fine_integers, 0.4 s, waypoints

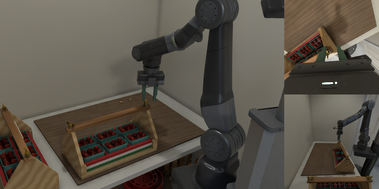R 438 143 220, 0 0 -100, -19 -98 0, 36. Base. Camera -676 552 834, 85 -29 -45, -29 -95 5
43758,14284,22007,-31254,2952,-19,3605,0,0,0

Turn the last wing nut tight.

41411,12600,21967,-31364,-1607,0,3575,4,-3,-2
